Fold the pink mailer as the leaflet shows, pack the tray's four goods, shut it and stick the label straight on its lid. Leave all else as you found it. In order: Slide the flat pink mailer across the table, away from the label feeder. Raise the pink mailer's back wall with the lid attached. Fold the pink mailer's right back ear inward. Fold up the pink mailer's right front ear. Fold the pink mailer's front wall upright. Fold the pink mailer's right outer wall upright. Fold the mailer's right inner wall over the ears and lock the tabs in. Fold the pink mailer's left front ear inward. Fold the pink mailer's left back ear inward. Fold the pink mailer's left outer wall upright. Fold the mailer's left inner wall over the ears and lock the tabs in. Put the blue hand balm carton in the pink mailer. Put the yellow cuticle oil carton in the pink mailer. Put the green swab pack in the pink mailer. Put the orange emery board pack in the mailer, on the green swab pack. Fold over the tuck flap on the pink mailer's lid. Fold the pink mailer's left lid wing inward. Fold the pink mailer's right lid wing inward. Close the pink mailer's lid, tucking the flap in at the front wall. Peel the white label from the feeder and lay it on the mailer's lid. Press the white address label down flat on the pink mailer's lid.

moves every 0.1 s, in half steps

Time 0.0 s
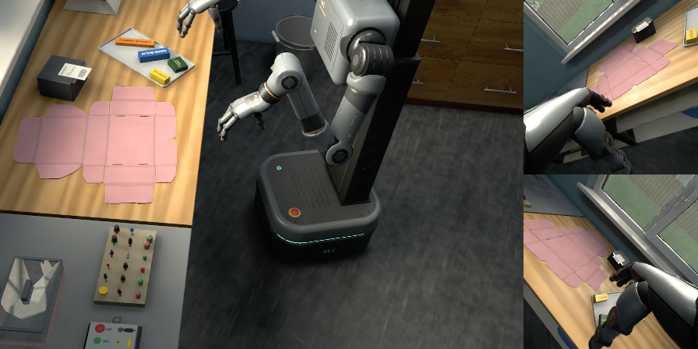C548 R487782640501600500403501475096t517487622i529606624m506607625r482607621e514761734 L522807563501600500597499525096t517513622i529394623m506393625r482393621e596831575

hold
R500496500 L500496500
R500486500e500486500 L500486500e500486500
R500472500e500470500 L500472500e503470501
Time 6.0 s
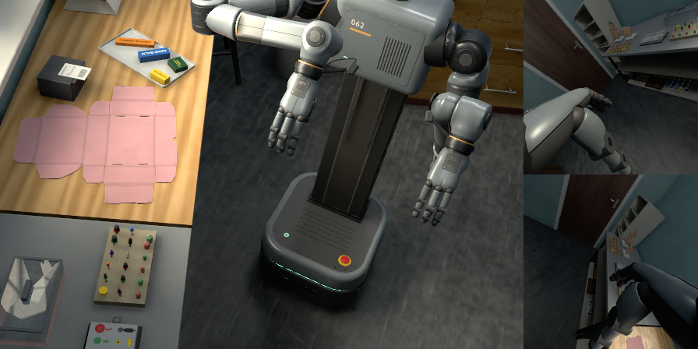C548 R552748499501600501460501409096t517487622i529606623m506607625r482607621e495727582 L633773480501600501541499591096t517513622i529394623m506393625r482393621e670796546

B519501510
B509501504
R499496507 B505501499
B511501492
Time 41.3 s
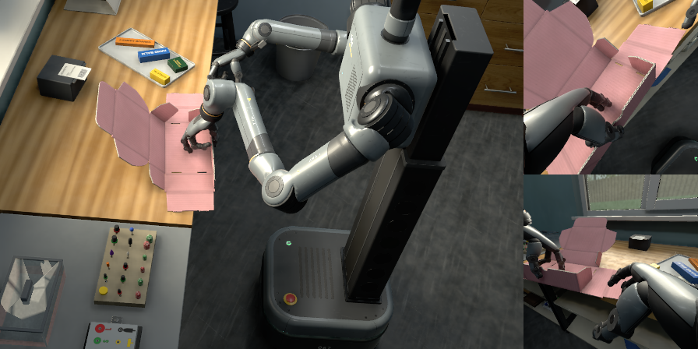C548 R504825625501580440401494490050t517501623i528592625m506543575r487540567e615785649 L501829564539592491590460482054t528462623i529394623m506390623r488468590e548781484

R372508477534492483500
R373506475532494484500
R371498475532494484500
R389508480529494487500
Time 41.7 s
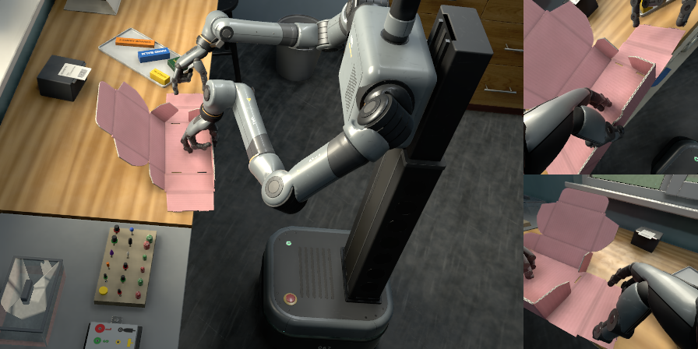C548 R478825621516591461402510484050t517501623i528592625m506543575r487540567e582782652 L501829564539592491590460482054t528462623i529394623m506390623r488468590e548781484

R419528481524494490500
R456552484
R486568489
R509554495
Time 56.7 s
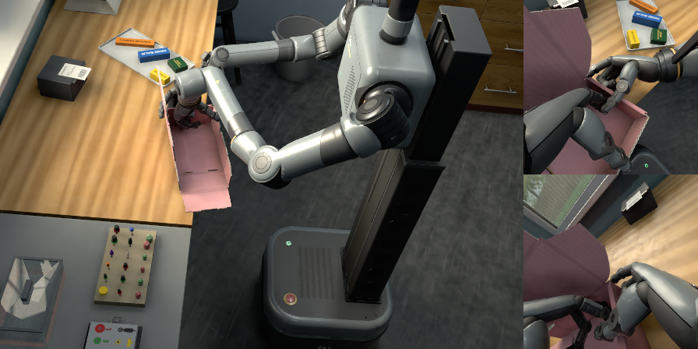C548 R474825590499524403407534510050t514502624i528593625m506543575r487540567e585787647 L494824584560578517579445472096t517509623i529394623m506393625r488468589e540773497

L495502503i501489495
Rt495502499
Rt495501500 Li501489495
Rt495500500m500500501 Li501492497
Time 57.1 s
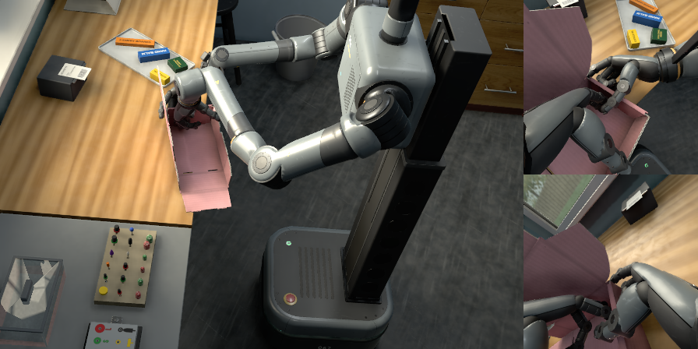C548 R474825590499524403407534510050t515502624i528593625m506544574r487540567e585787647 L494825584560578517579445472096t517513622i529393622m506393625r488468589e540773497

Rt495500500 Li501495498
hold
Rt495500499m500500501
Rt495501499 L500500504501498502500i501495498
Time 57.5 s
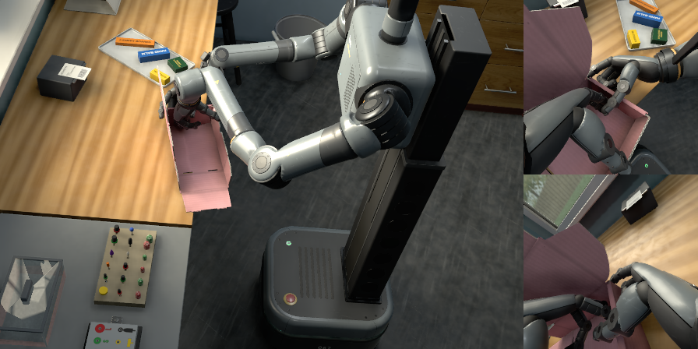C548 R474825590499524403407534509052t516500624i528593625m506544574r487540567e585787647 L493825584560578517579445472096t517513622i529394623m506393625r488468589e539773497

Rt495501499m500500501 L512502505502482508500i500497499
Rt495500500 L521504507503468514500i500499500
Rm500500501 L516510505504476521500i500501501
L509514504501488524500i500503502
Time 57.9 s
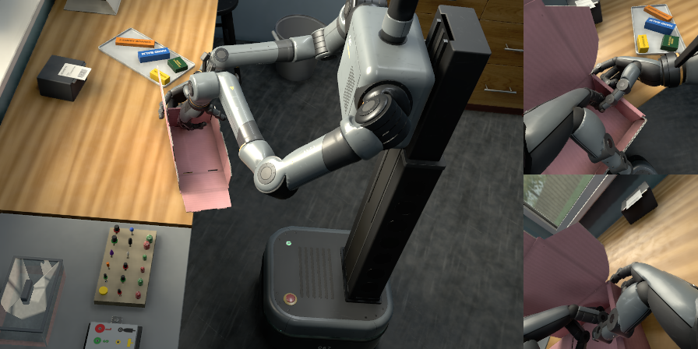C548 R474826590499524403407534509053t517499624i528593625m506544575r487540567e585787647 L496826585548583526588454485096t517513622i529393623m506393625r488468589e544779492

L507518505499490525500
L510518506500488522500i500500499
Rt495504500 L504512503500500513500i501493497
Rt495506500 L494506496500514504500i501493497
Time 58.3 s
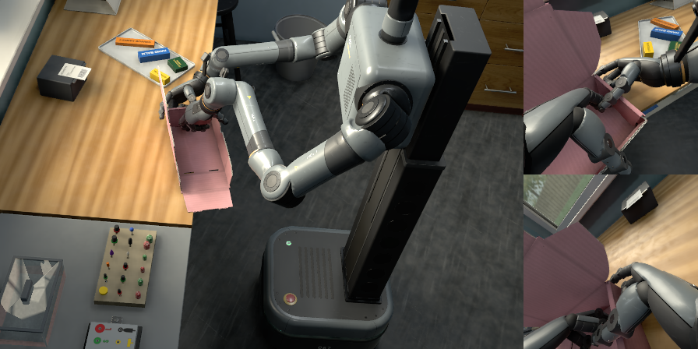C548 R475826589499524403406534509057t516495623i528593625m506544575r487540567e585787647 L497828586533590528594468490096t517513622i529396624m506393625r488468589e548782490

Rt496507500 L487506497501518502500
Rt496507500 L486506498501514502500
Rt496507500m500500501 L487506497501514502500i501493497
L485508496501516502500t498496501i501493498
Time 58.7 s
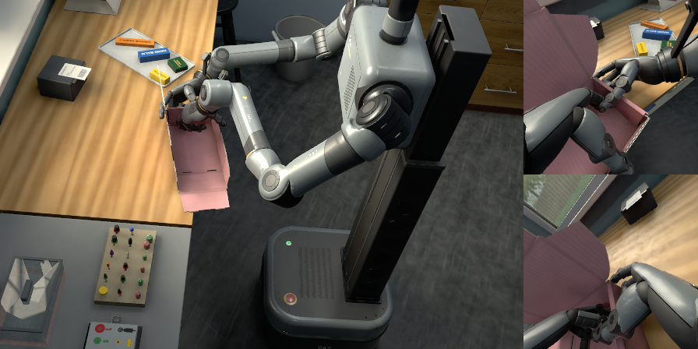C548 R475826590499524403406534510054t517498623i528593625m506544574r487540567e585787647 L495829585534591525593470480096t519515621i529398625m506393625r488468589e547780489

L484508495501516502500t498494501
Rt494505500 L485508496501514502500i501493498
L489508496501510502500t498495501
Rt494503500m500499502 L493506499
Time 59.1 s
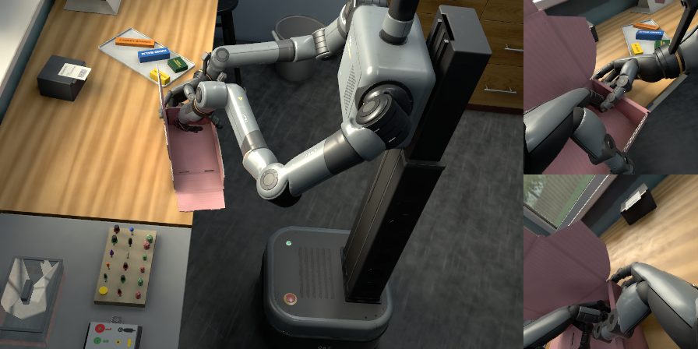C548 R474826590498524403406534510052t518501623i528593625m506545574r487540567e585787647 L493829584535591522592472472096t521512622i529399625m506393625r488468589e545779488

Rt493502500
Rm500498502
R504510491498496501500t493505500i500498500
R504498487498484496500 L493506504499504489500
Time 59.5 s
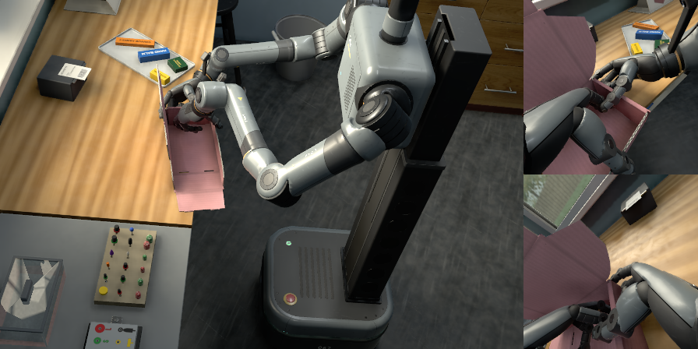C548 R475826590500524403407535509051t518501624i528592625m506544575r487540567e585787647 L493829584536591522592471472096t521512622i529399625m506393625r488468589e545779488

R506488481496474493500 L491506509496504479500
R508490480496480493500m500498502 L492506515
R512496483498494496500i500497501e496494506 L496506518501502497500t498501500i501493497m500498500e491490513
R514498479499498498500t499500500i500495501 L500506522t498495501i501493497m500496500
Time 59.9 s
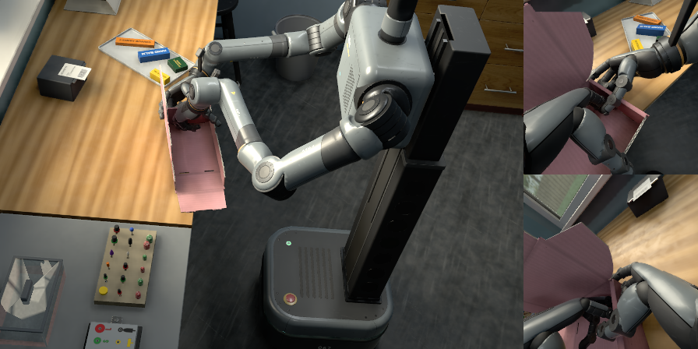C548 R475824589510523403408538500047t512505624i528594624m506544574r487540567e581785648 L492829585540589520590465474096t518517620i528400626m506396625r488468589e543777491

R513500478t500499500 L497506524t499495501i501493497m500493499
Rt501498500i499494501 L498508523t499495501i501493498m500490499
R509500473t502498500i499494501 Lt499495501i501493498m500488498
Rt502498500i499493501 Li501493498m500487497
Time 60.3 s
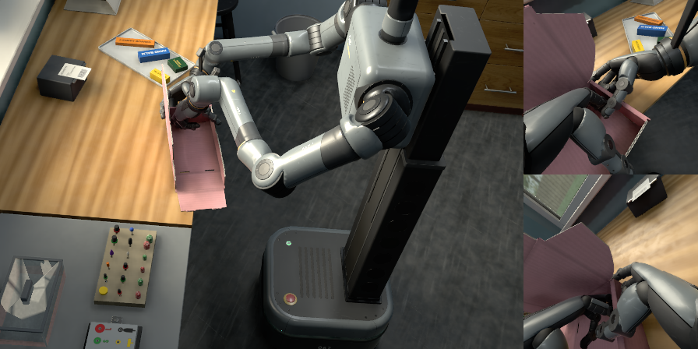C548 R476824590510523403408539500048t514503624i528593625m506544573r487540567e581785649 L491829586540590520591465475096t519517620i528403626m506395625r488468589e542776493

Rt503498500m500498504
hold
Rt502499500i499494501
R511504472498496501500m500498505
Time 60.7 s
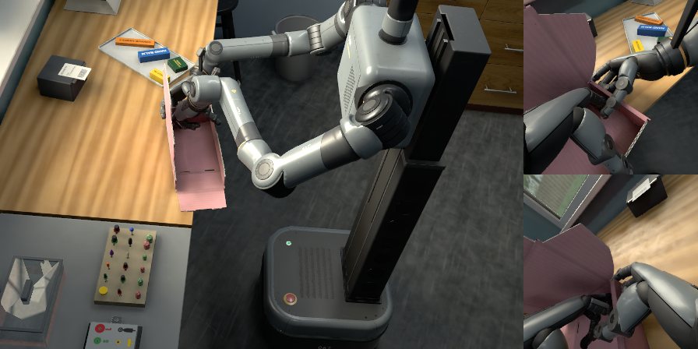C548 R476824590510523403408538499049t516502624i528592625m506544573r487540567e581785648 L491829586539590520591466475096t519517620i528403626m506392624r488468589e542776493

R508512471500496509500
R507520474500496513500i499494500 L502508513
R509528478496496513500m500499507
R508534480495496512500t500503500i500499500m500501505
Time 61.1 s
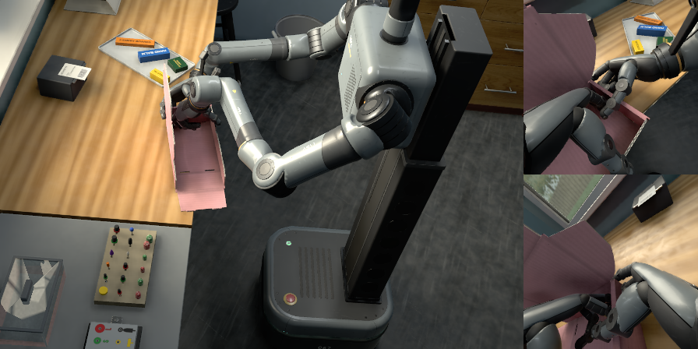C548 R475825590509523403404528498048t521500624i527588625m506541571r487540567e581787646 L492829586540590520591466475096t519515621i528402626m506391623r488468589e542776493

R508540480496496511500t498508500i500497500m500502502r500500498 L500508513
R509540482497498508500t494507500i500498500m500502500r500500497
R509538482m500501499r500500497 Lt499496502i501493498m500504502
R509536482498498501500m500501499r500500497 L497508513t499491504m500507503
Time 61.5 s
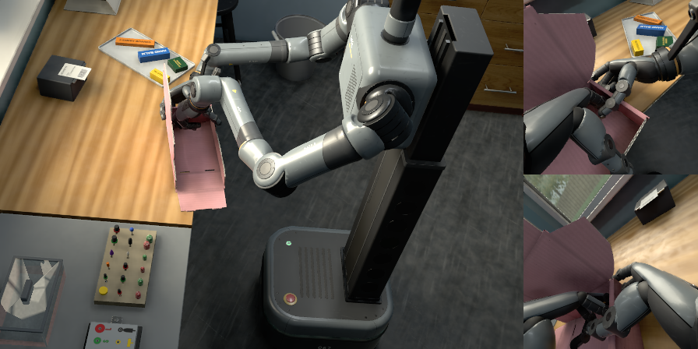C548 R475826589508523403403524498049t529500623i527588625m506543569r487540564e580788644 L492829586540590520590465475096t519516621i528402626m506391623r488468589e542776493

Ri500499500m500501500r500501498 Lt500488504m500510504
Rt488506501m500500501 L500508513t500486504i501493498
Ri500501500m500500502r500500501 Lt500484504m500511503
R509536482496498504500t488505501m500500503 L501510511t500483504
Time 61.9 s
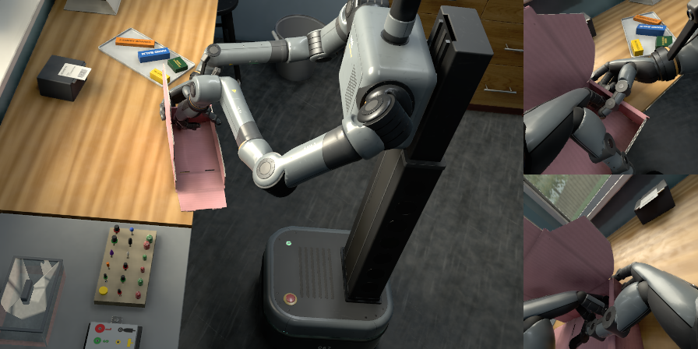C548 R475827589508524403403524498050t529500623i527589625m506543569r487541563e580788644 L492829586540589520590465475096t519514621i528401626m506400627r488468589e542776493

R507538483r500500502 L502510508
R507540483496496504500r500500502 L500512509t498499500i501493497m500492497
R508540485m500501503 L499512507t498499500i501493497
R508540485m500501504 L499512507t498495501m500492497
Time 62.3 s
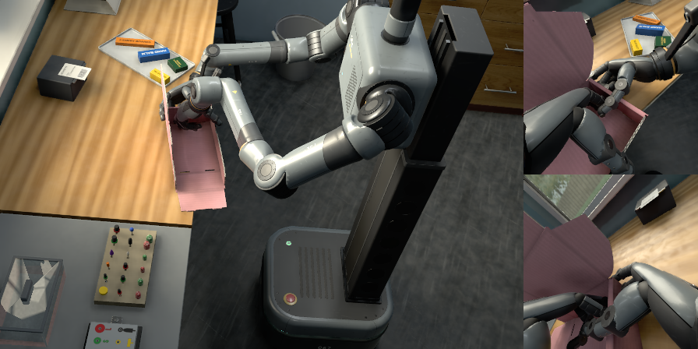C548 R475827589509524403403523497052t533498623i527590625m506543570r487541565e580788643 L493829586541589520590465474096t520513622i529399625m506397625r488468589e542777492

Rt484507501 L500510504m500489497
R508538485 Lm500487497
R508538485496498504500 Lt498495502i501493498m500487497
hold
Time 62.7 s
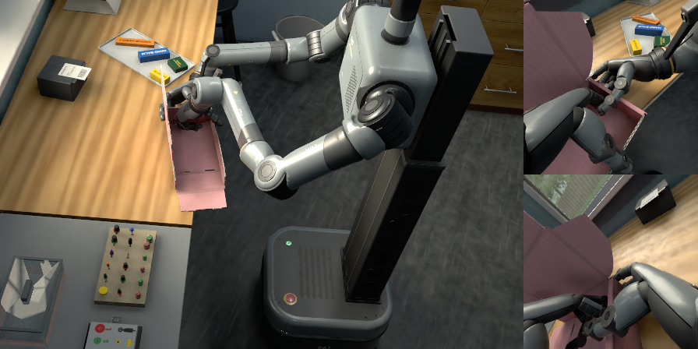C548 R475827589509524403403523497052t533498622i527590625m506543570r487541565e580788643 L493829586540589520590465474096t520511623i529396624m506390623r488468589e543777492

R507538483r500500501
hold
R508540485 L496512504
R508542485 L496512502
R508544485 L496512500
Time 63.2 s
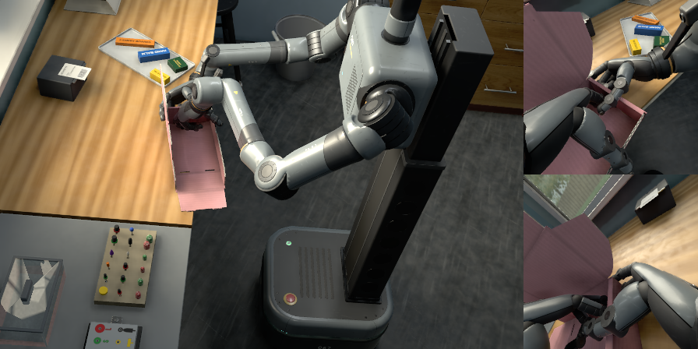C548 R475827589509524403403523497052t534498622i527590625m506543570r487541566e580788643 L494829586541589520590465473096t520511623i529394623m506388622r488468589e543777491

R507544487 L496512500
L495512498
R508542485 L494512496
Lt497506498i500499500m500511504
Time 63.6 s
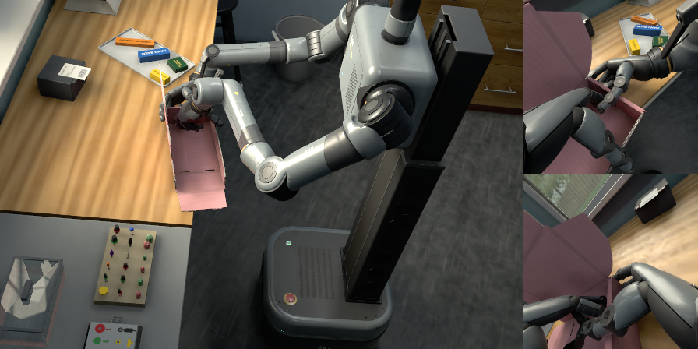C548 R475828589509523403403524497053t535497622i528590625m506544570r487541566e579788643 L494829585541589520590465473096t520509623i529393623m506386622r488468589e543777491

Lt496510496i500499499
Lt497508497i500496498m500512504
L496512497t498503499i501494497m500513503
R507542487 Lt500499501i501492497m500511502
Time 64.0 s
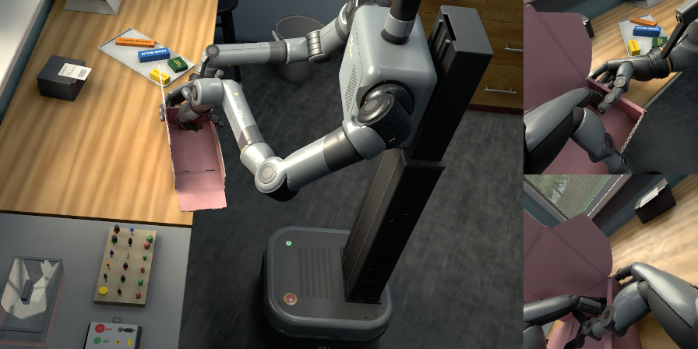C548 R475828589509523403403524497053t535497622i528590625m506544570r487541566e579788643 L494829585540589521590466472096t517518620i529393623m506397626r488468589e543777490

R508544489 Lt500496502i501493497m500506501
R509544491 Lm500496499
R509546495 Lt500497501i500497499m500488497
R510546497 Lt500496502i500501501m500487497
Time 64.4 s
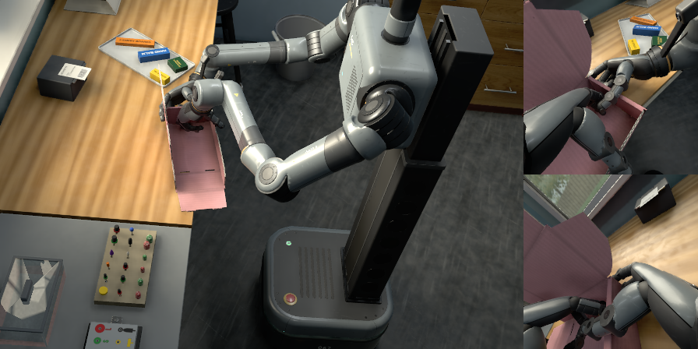C548 R475828590509523403403524497053t537497622i528590625m506544571r487541566e579788643 L494830585541589521589466471096t517515621i530390621m506400626r488468589e543777490

L492510502t501494502i499505502m500485497
Li499507503m500484496
Li499507502m500485496
Lt500497501i500501500m500487497
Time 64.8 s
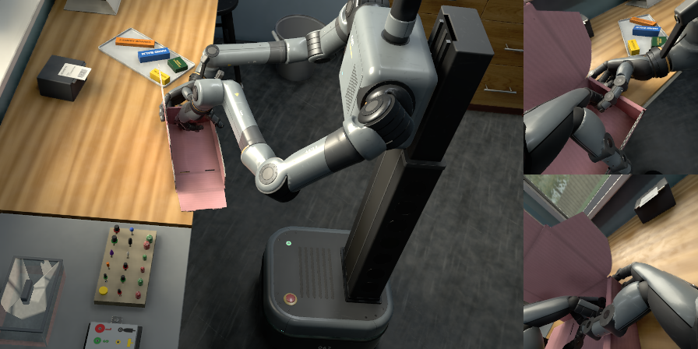C548 R475828590509523403403524497054t537497622i528591625m506544571r487541566e579788643 L494829585541589521590466471096t518511622i529397624m506389623r488468589e543777490

R508540494497498504500t480514502i499492500 Li500497499m500493499
R508532494496498502500t482526501i499481499m500500501r500500498 L489512501
R508520494496498497500t484537498i498470496m500500498r500500497 L487512502
R508506494496500493500i498474497m500500497 L490512503i500496498m500509503
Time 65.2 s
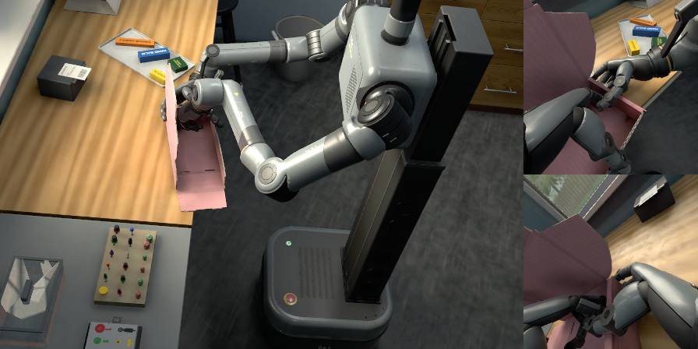C548 R475828590510524403404527497042t535507623i527585625m506545570r487541564e580787644 L494829585540589521590466472096t518512622i529396624m506389623r488468589e543777491

R508504494t485521500i499481499m500500497r500500497 Li501494497m500512503
R506518495495498507500t487510501i499488500m500500497r500500497 Lm500511504
R504532496495496512500t488503501i499492500m500500497 Li501489495m500511503
R504538496496496511500t488501501i500495500m500500497r500500497 Li501487495m500505502
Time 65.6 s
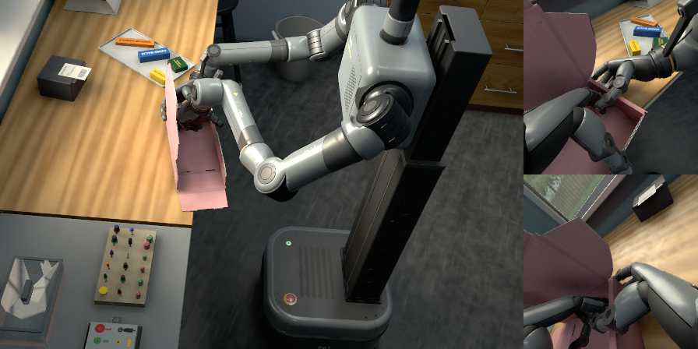C548 R475827589509523403404527498039t531510623i527585625m506545567r487541560e580788644 L494829585540589521590466472096t519514622i529395623m506399626r488468589e543777491

R507544496497496508500t486501500i500498500m500500497 Li501492497m500499500
R507548496496496509500t485502500i500499500m500499499r500501498
R508550498496496509500t483502501i500501500m500499501r500501500
R510550497t482505501i500499500m500499503r500500502
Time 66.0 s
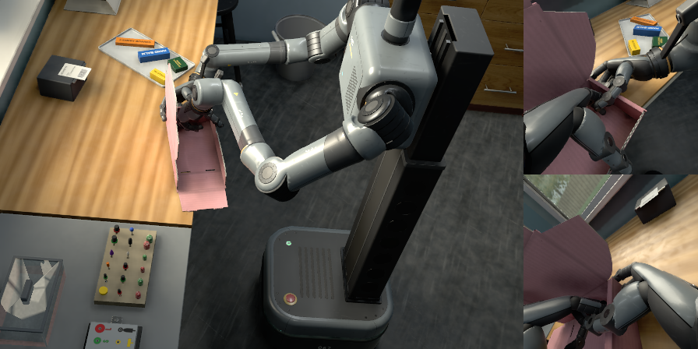C548 R475828589509523403403523497044t537504622i527585625m506544565r487542558e579788643 L494829585541589521590465472096t519512622i529393622m506400627r488468589e543777491

Rt480504501m500500504r500500503
Rt479506501i500498500m500500504r500499503
Rt479508501i500498500m500500502r500500502
Rt479507502i500499500 L496506493500502496500
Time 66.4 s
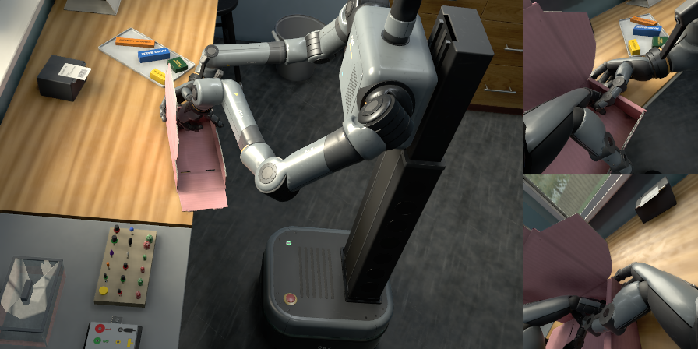C548 R475828589509523403403524496044t538504622i527584625m506544569r487541562e579788643 L494829585541589521590465472096t518512622i529393622m506400626r488468589e543777491

Rm500500501 L505492475500500491500
Rt478506502i500501500r500500501 L511480461498496492500i500503502m500493498
Rt478508502i500499500m500500502 L515468459494490501500
Rt478510502i500497500m500500501 L517458467490486512500m500496498
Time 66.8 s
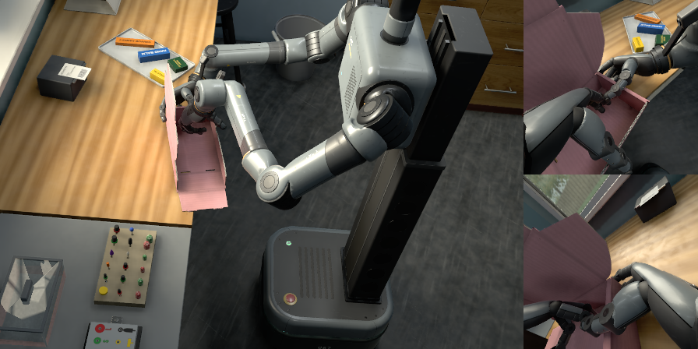C548 R474828589510523403403524496047t539501622i527585625m506544570r487541563e579788643 L497825578542588521590463476096t518509623i529391622m506393625r488468589e545778484

Rt479514501i500494500m500500498r500500498 L510470484492490511500
Rt479516501i500492500m500500497r500500497 L498490496495496503500m500501500
L495504503
Rt479511502i500494500m500500497r500500497 L493506504
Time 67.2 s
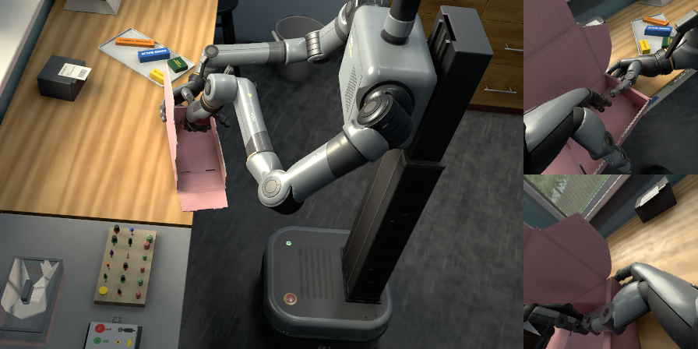C548 R475828589509523403403524496042t539505622i527584625m506544568r487541560e579788643 L499820576536591519593467482096t518509623i529394623m506393624r488468589e546778482

Rt478508502i500497500r500501498
R494506501499500498500t478507502i500498500r500501499 L494504501
Rm500500501r500500501
hold
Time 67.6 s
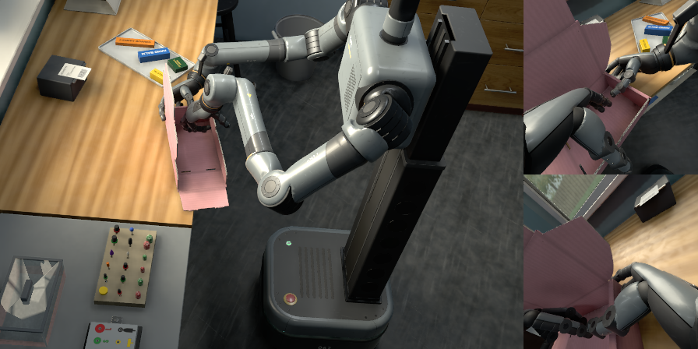C548 R474827589510524404404527497044t529504623i527584625m506544566r487542559e579787644 L499821576537591519592467482096t518509623i529394623m506393624r488468589e546778482

Rm500500502r500500502
hold
Ri500499500r500500501
R505538502496498506500t489506500i500501500m500500501r500499501 L498492501497496504500
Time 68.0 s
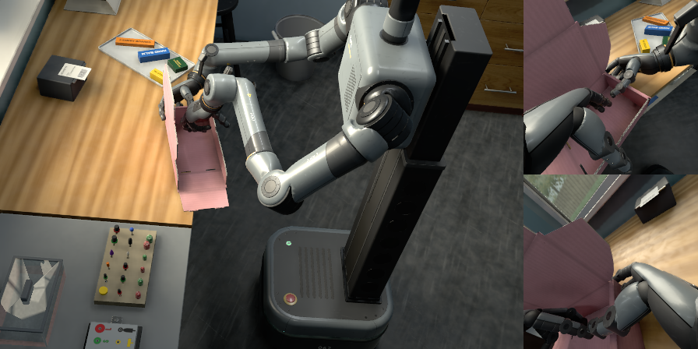C548 R474826589509523403403526497043t528504623i527584625m506544568r487542560e579788644 L499820576537591519592467482096t518509623i529394623m506393624r488468589e546778482

R514564502495496512500m500500502r500499502 L504474500494492510500
R518572500495496512500t486505501m500500503 L515460512490488516500
R518566500496496506500i500501500r500500502 L526454529486484521500
R493506504499500498500t475507502m500500502r500500502 L483520497503504492500
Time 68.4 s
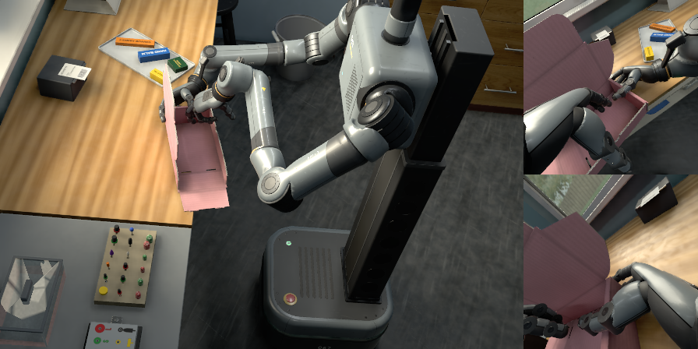C548 R474829589510522403403523495047t544501621i527585625m506544570r487541562e578788641 L503812578524596516597477492096t518509623i529394623m506393624r488468589e544777485

Rm500500502
Rt480505501
L497500499
hold
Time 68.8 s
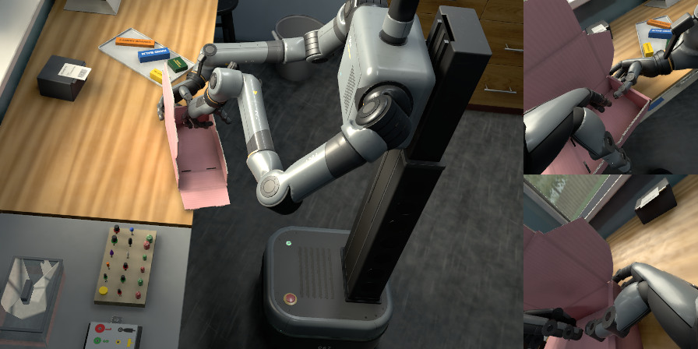C548 R473827589509523403403525497048t530500623i527585625m506544571r487541564e578788643 L500816576532593518595470486096t518509623i529394623m506393624r488468589e545778482

Rt487511501i500497500
Rt487514501i499493500m500500499r500500499
Rt487517501i499490500m500500497r500500497
Rt485505501i500505500m500500504r500499503
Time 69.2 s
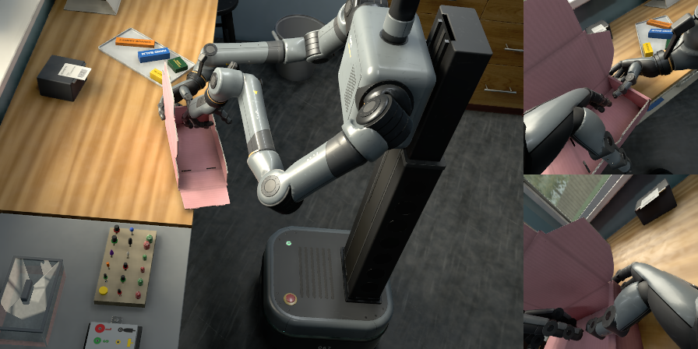C548 R473826589509523403403524497043t530503623i527581625m506544570r487541563e578788643 L500816576532593518595470486096t518509623i529394623m506393624r488468589e545778482

Rt484504500i501507499m500500506
Rt482504500i501507499m500499504r500500504
Rt481506500i500502500m500501504
Rt480508500m500501504
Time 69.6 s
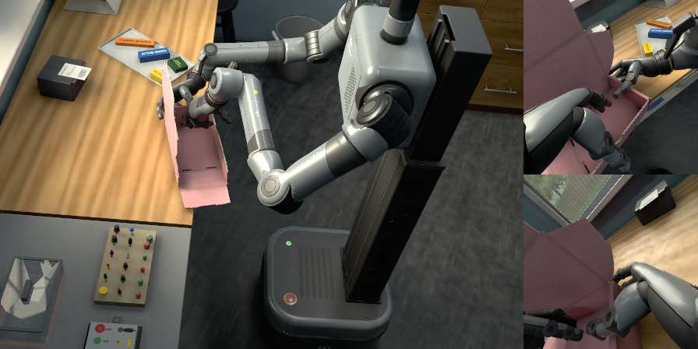C548 R473826590508523403403524497048t528501623i527588625m506543572r487540567e579788643 L500817576532593518595470486096t518509623i529394623m506393624r488468589e545778482

Rt479509499m500501505
Rt478510499i500499500m500501505 L488524506504504491500
Rt477511499m500501506 L478550513509508482500
Rt478510499 L471560523512510483500
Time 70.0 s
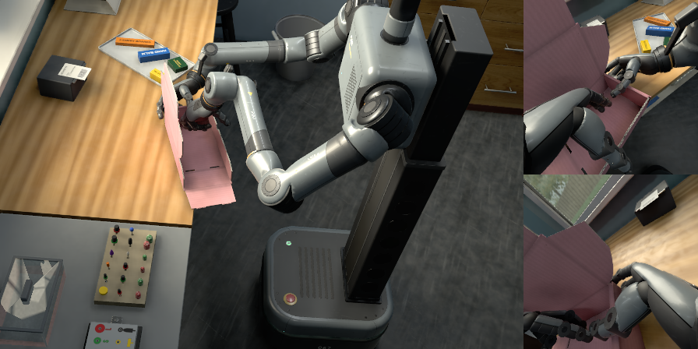C548 R473826589508523403403524498046t525502623i527587625m506543574r487540567e578788643 L499821577538590520592465482096t518509623i529394623m506393624r488468589e545778483

Rt481510500 L467554532512512487500
Rt481511499 L469540540508512494500
Rm500501504 L474524542502506499500
Rt482512499 L483514533m500498500
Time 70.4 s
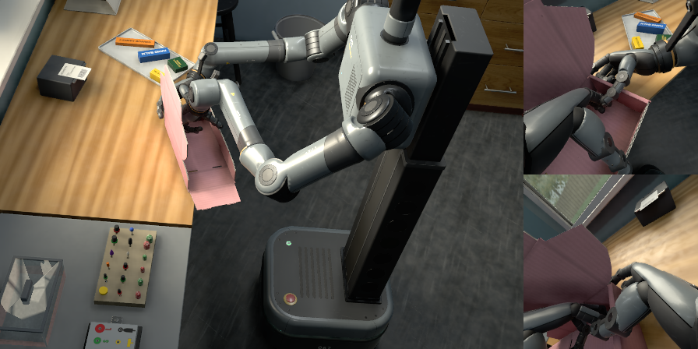C548 R472825590508523403403524498046t522503624i527587625m506544576r487540567e578788643 L493829584544587522588461474096t516513622i529394623m506396625r488468589e543777491

Rt482512499 Lm500494500
Rm500500501 Lm500492500
Lm500491499
R504532496t482508499i500503500 Lm500488498
